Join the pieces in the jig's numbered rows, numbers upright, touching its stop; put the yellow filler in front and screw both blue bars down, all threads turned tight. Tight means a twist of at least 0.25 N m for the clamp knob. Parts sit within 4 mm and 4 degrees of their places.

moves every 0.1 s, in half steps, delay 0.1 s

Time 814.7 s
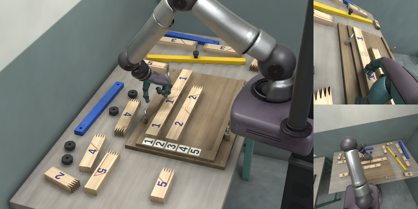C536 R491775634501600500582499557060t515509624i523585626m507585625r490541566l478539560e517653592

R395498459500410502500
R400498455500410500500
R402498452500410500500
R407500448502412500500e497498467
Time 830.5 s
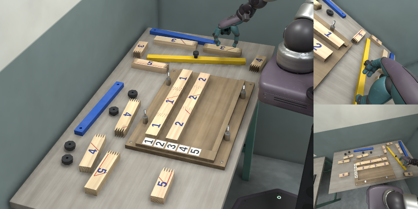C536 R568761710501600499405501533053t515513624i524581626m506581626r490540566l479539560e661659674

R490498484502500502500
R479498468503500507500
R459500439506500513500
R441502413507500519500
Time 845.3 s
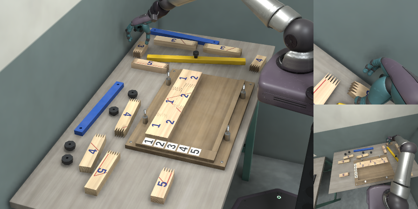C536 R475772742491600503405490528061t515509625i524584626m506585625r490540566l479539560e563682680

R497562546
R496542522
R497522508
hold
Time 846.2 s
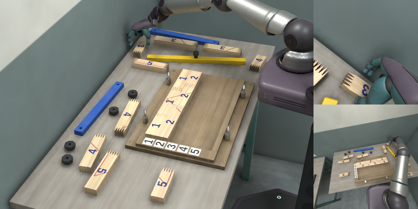C536 R474781748491600503404490528061t515509625i524584626m506584625r490540566l479539560e562698682

R503512496500498502500
R502526498t500504500i500495500m500495500
R502536498t500504500i500495500m500495500
R502534498i500495500m500495500
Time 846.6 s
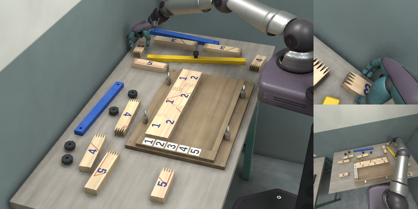C536 R474783748490599503404490527051t515513625i524580626m506579625r490540566l479539560e562699682

R502522498t500504500i500494500m500495500
Rt500504500i500494500m500495500
Rt500504500i500494500m500495500
R503500496t500501500i500494500m500495500
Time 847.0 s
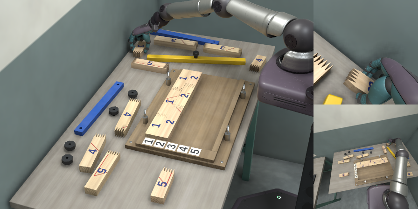C536 R474787748490599503404489527040t515517625i524572626m506572625r490540566l479539560e562704682

Rt500508499i500496499m500497499
Rt502525494i499490497m500491496r500501498l500501498
Rt503539487i498483494m500485493r500500497l501500497
R502496498t504541485i498481494m499482493r500500497l501500497
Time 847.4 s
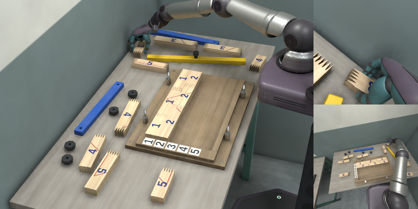C536 R474787748490599503404489527037t515519624i524570625m506571625r490540565l479539558e562704682

R502482498t504541485i497479494m499480493r500500497l501500497
R503464496r500500497
R502434490500496500500i497478493r500500497l500500498
R504414478500488500500m499480492r500500497l500500498e503418494
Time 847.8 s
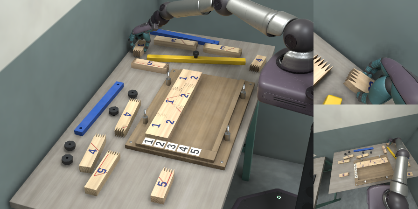C536 R474785748490599503404489527036t515520624i523570625m506570625r490540561l480539555e562702682

R506420450500474500500e511412498
R509440422500458500500r500501498l500501498
R514468391500442500500
R515482371500432500500
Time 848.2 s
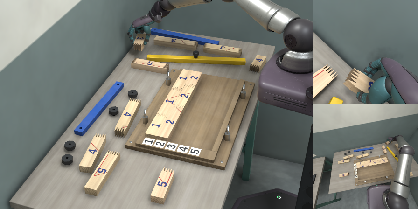C536 R475773737490599501401490508036t515520624i523570625m506570625r491541558l479540552e565685682

R517492357500424500500r499501499l500501499
R520496353500422500500
R522498352500420500500
R526498352498420500500r500501499l500501499
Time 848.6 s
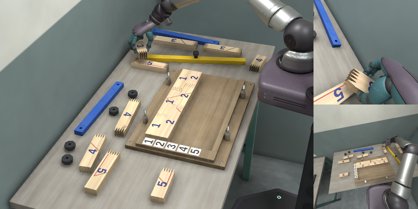C536 R477772717490599498405490472036t515520624i523570625m506570625r490541557l478541552e568679683

R530498353498418500500
R532498355498418500500
R534500356498418500500
R536500356498418500500
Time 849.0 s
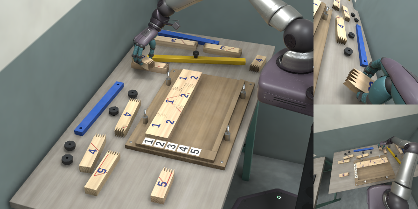C536 R482772694492599494427490433036t515520624i523570625m506570625r490542556l478542551e568675682

R537500356500420500500e467484468
R539500356500420498500
R541498357500420498500
R545498357498418498500
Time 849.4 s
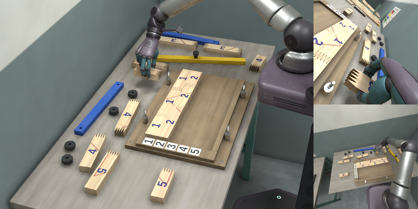C536 R488772671496599491463490408036t515520624i523570625m506570625r490542556l478542551e564672677

R547498360498418500500
R549498360498420500500
R553498363500420500500
R555498361500420498500
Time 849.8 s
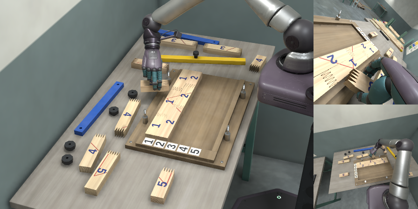C536 R495772648500599490507490401036t515520624i523570625m506570625r490542556l478542551e558669670

R557498363500420500500
R559498364500420500500
R562498366500420500500
R564498367500422498500
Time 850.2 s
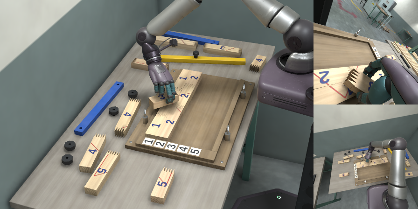C536 R506772623505600492555490417036t515520624i523570625m506570625r490542556l478542551e550665658

R566498367500422498500e455488414
R566498369500424498500e458490408
R564500383500428500500e463492413
R555502399500438500500e470498422
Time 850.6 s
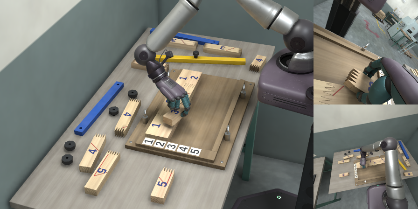C536 R515772605509599495582490443036t515520624i523570625m506570625r490542556l478542551e545663647

R542518430498456500500e473510443
R527534456498472500500e474526461
R515548480
R507548493
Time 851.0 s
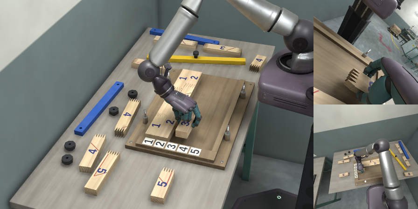C536 R521775593510599496593489465036t515520624i523570625m506570625r490542556l478542551e541664637

R502534498
hold
hold
hold
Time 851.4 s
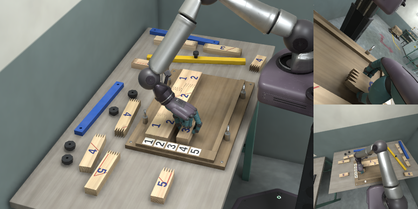C536 R521781593510599496594489466036t515520624i523570625m506570625r490542556l478542551e538669636

hold
R505504495500500502500
R508508491
R505508485
R501506482500500502500
hold
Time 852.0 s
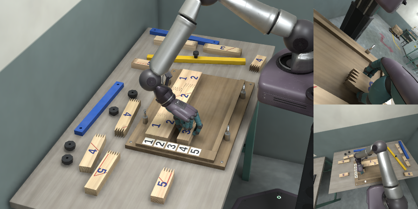C536 R522782591509600496594490466036t515520624i523570625m506570625r490542556l478542551e538669635

hold
hold
R501498496t503532490i499484495m499485494r500501500
R501498494t501511498i500494499m500495498
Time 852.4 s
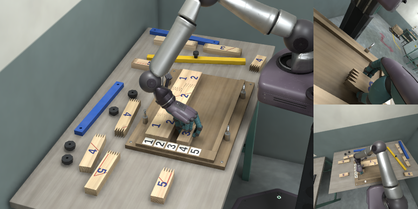C536 R522783590509600496594491466036t515520624i523570625m506570625r490542556l478542551e537670634

Rt500499500i500501500m500501500r500499500
Rt499497500i499503500m500503500r500499500
R502498500t499496500i499505500m500505500
R504496503t499488499i499514500m500514500r500500503l500498504
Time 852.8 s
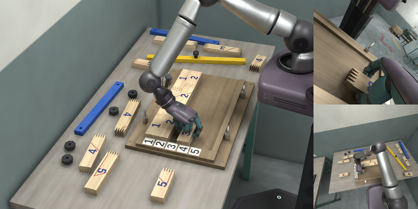C536 R521783589509600496594491466041t516517625i524572625m506572625r490542556l478542551e537670634

R503484505t499491499i500511500m500511500r500499504l500499503
R503470505t500496500r500499507l501498505
R506462513502504500500m500501500l500500503
R512464526502508500500t500502500r500500504l500500503
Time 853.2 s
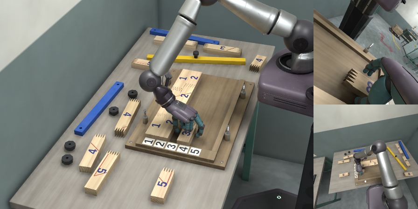C536 R521781590509600496594491466062t515507624i523584625m506585625r490541561l478540555e538669634

R519474558502516500500t500501500l500500502
R531486586500524502500r500500502
R538494616500532502500l500500501
R544498629500538502500l500500501
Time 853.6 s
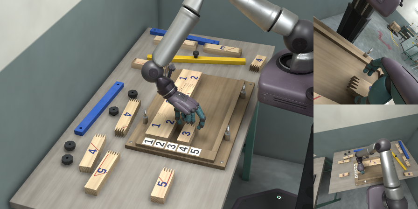C536 R523776597508600497591491460061t515509624i523585625m506585625r490541565l478540558e542663640

R545498637502540502500
R546498639502542502500l501499501e570470580
R546498639502542502500
R546498639502540502500
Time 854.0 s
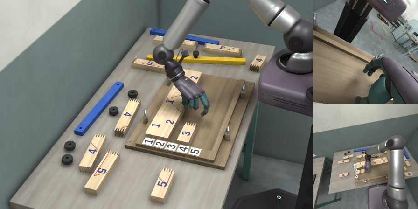C536 R530776618506600495580493441061t515509624i523585625m506584625r490541566l478540559e553658655

R546500639502540500500
R548500640502540500500
R548500640502540500500
R546498639502540502500
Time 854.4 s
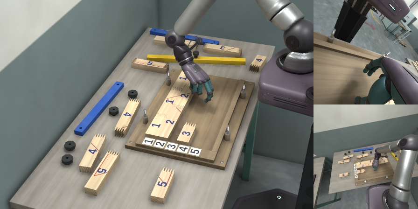C536 R537776640504600495565494424061t515509624i523585625m506584625r490541566l479539559e565655666

R546498639504540503500
R546498639504542501500e564502545
R546500639504542501500e558508542
R545500637502540500500
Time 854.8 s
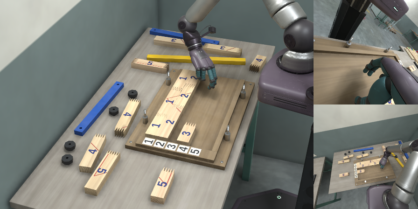C536 R544776663502600495546495411061t515509624i523585625m506584625r490541566l479539559e577655675

R544500639502540500500
R546500639502540500500
R546500639504540501500
R547500637504540501500
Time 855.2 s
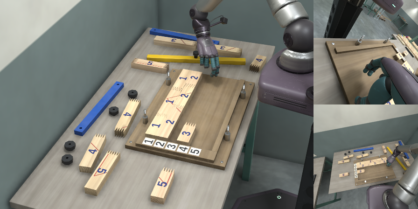C536 R551776686501600496524496403061t515509624i523585625m506584625r490541566l479539559e586658682

R545498637504540501500
R545498637504542501500
R545498637504542501500
R545500635504542501500
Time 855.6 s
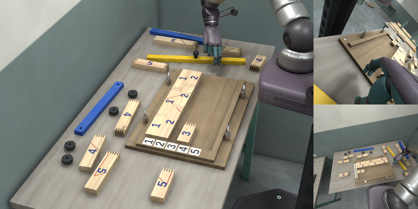C536 R558776708500600498502498400061t515509624i523585625m506584625r490541566l479539559e594664689

R545500635502540498500
R545500633502540498500
R540506618502534498500
R531514596504528501500
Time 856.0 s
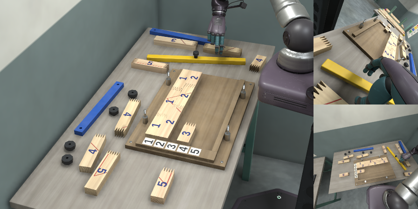C536 R565776731500600498479498402061t515509624i523585625m506584625r490541566l479539559e599675695

R520526564504518501500
R513532534502512500500
R506528513
hold
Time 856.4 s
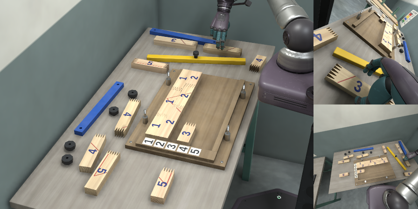C536 R569780744500600499466499406061t515509624i523585625m506584625r490541566l479539559e601689699

R500504500502500500500
hold
hold
R501498496
hold
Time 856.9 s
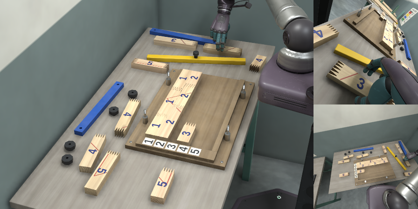C536 R569782745500600500465500406061t515509624i523585625m506584625r490541566l479539559e601690699

R501504496t500505500i501495500m500495500
R500516498
R500526498t500505500i500495500m500495500
R500530498t500504500i500495500m500495500
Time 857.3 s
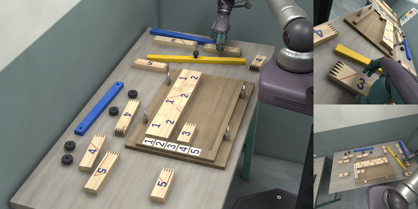C536 R569783745500600500465500406053t515512624i524581625m506581625r490541566l479539559e601690699

R500524498t500504500i500495500m500495500
Rt500504500i500495500m500495500
R501506496t500504500i500495500m500495500
Rt500504500i500495500m500495500
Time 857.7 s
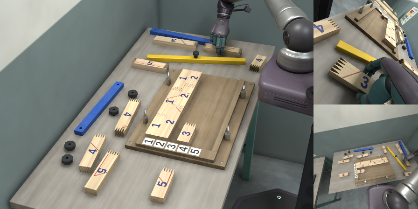C536 R569787745500600500465500406043t515517624i524575625m506575625r490541566l479539559e601694699

Rt500499500i500498500m501500500
Rt501514498i499493499m500494498r500500499l500500499
Rt502530492i498486496m499487495r500500497l500500498
R500498498t504541485i498481494m499481493l501500497
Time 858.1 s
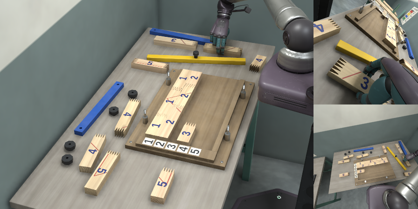C536 R569787745500600500465500406037t515519624i524572626m506572625r490541565l479539559e601694699

R500488498t504539486i498481494r500500497
R500472498t504540485i498479494m499480493r500500497l501501497
R499448492500502500500
R497422483500504500500r500500497l500500498
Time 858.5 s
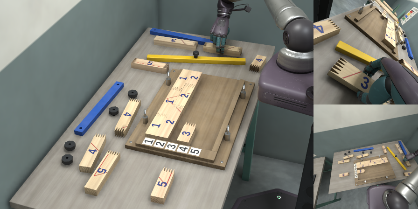C536 R569785745500600500465500406036t515521624i524571625m506571625r490540561l479540555e601693699

R490412460500514500500l500500498e507392481
R481422430500524500500r499500497l500500498e515370468
R472446400500536500500
R465470379500544500500r500501498l500501499
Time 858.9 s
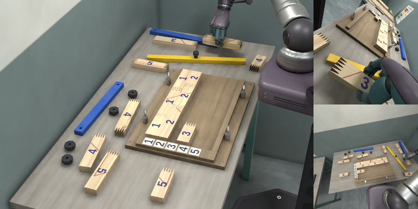C536 R567773738500600500458500409036t515521624i524571625m505571625r490540558l479540553e602678696

R463486366500548500500
R462494360500550500500
R460498358498550500500r499501499l500501499
R460498360498552500500
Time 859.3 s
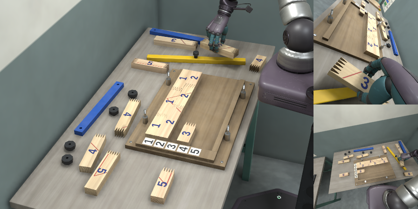C536 R561771718500600501435501424036t515521624i524571625m505571625r490541557l479541552e606658689

R460498360498552500500
R460498360500550502500r500502499e512440453
R460498360500550502500
R462498360500550500500
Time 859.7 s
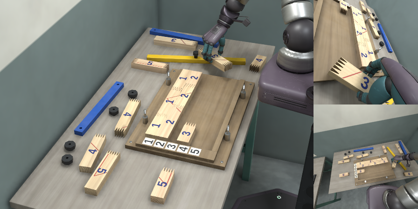C536 R554771695500600500416500445036t515521624i524571625m505571625r490543556l478542551e609647681

R462498362500552500500
R462500362500552500500
R466502363500550500500
R469502365498546498500e628626584
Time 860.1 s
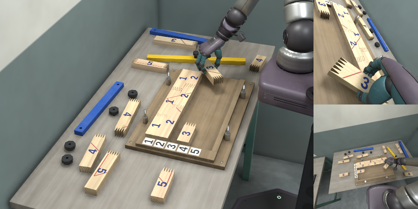C536 R547771673500600500404500472036t515521624i524571625m505571625r490543556l478542551e614642677

R470498370498546498500e616680600
R464492373500548500500e561706599
R458490372504550503500e478702586
R456490371504552503500e400682567
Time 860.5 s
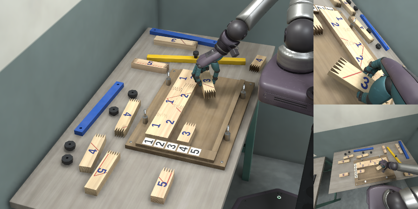C536 R542772651502600499400502497036t515521624i524571625m505571625r490543556l478542551e631665691

R458494372504552503500e333650544
R463498379502548502500e299620514
R470510396502540502500e307598493
R480530426502528500500e349580482
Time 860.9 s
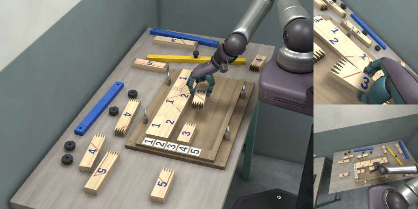C536 R534771629500600499404500527036t515521624i524571625m505571625r490543556l478542551e602696700

R489548456502516500500
R497554481
R499548494
R502530498
